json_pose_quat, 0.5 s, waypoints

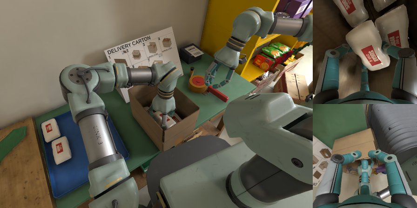R 390 -223 258, -9 42 -91, -82 49 30, 20, tips 0 -18 146, 16 9 147, -15 9 147. L 383 5 119, -13 17 -98, 21 -96 -19, 59, tips 0 47 147, 27 -17 147, -29 -18 147. Base. Camera 24 168 733, 58 -23 -78, -39 -92 -2
{"right": {"position": [0.390, -0.223, 0.258], "rotation": [0.061, -0.459, 0.861, 0.209], "gripper": 0.020, "thumb": [0.000, -0.018, 0.146], "index": [0.016, 0.009, 0.147], "middle": [-0.015, 0.009, 0.147]}, "left": {"position": [0.383, 0.005, 0.119], "rotation": [0.092, -0.988, -0.111, 0.055], "gripper": 0.059, "thumb": [0.000, 0.047, 0.147], "index": [0.027, -0.017, 0.147], "middle": [-0.029, -0.018, 0.147]}, "base": [0.000, 0.000, 0.000]}

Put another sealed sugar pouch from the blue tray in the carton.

{"right": {"rotation": [0.061, -0.459, 0.862, 0.208], "index": [0.015, 0.009, 0.147]}, "left": {"position": [0.371, 0.010, 0.072], "rotation": [0.090, -0.988, -0.111, 0.054], "gripper": 0.043, "thumb": [0.000, 0.042, 0.147], "index": [0.025, -0.014, 0.146], "middle": [-0.027, -0.016, 0.147]}}
